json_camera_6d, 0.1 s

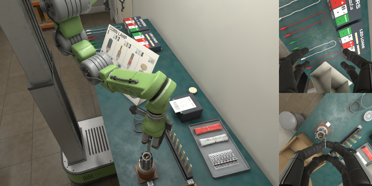R 50 165 726, 0 70 72, 46 -64 62, 0, tips 18 -6 146, 18 6 147, -18 5 145, -18 -5 145. L -160 -562 1402, 10 72 69, 99 -1 -13, 80, tips 18 48 147, 18 -48 147, -18 -48 147, -18 48 147. Base. Camera 1656, -1 -69 -72
{"right": {"position": [0.050, 0.165, 0.726], "rotation": [-0.890, -0.324, 0.321, 0.456, -0.640, 0.618], "gripper": 0.000, "thumb": [0.018, -0.006, 0.146], "index": [0.018, 0.006, 0.147], "middle": [-0.018, 0.005, 0.145], "ring": [-0.018, -0.005, 0.145]}, "left": {"position": [-0.160, -0.562, 1.402], "rotation": [0.085, -0.696, 0.713, 0.991, -0.014, -0.132], "gripper": 0.080, "thumb": [0.018, 0.048, 0.147], "index": [0.018, -0.048, 0.147], "middle": [-0.018, -0.048, 0.147], "ring": [-0.018, 0.048, 0.147]}, "base": [0.000, 0.000, 0.000]}

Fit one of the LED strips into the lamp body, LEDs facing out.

{"right": {"position": [0.052, 0.164, 0.731], "rotation": [-0.891, -0.323, 0.320, 0.454, -0.641, 0.619], "gripper": 0.000, "thumb": [0.018, 0.009, 0.137], "index": [0.018, -0.018, 0.132], "middle": [-0.018, -0.017, 0.133], "ring": [-0.018, 0.016, 0.133]}, "left": {"position": [-0.160, -0.562, 1.402], "rotation": [0.085, -0.695, 0.714, 0.991, -0.014, -0.132], "gripper": 0.080, "thumb": [0.018, 0.049, 0.147], "index": [0.018, -0.048, 0.147], "middle": [-0.018, -0.048, 0.147], "ring": [-0.018, 0.048, 0.147]}, "base": [0.000, 0.000, 0.000]}
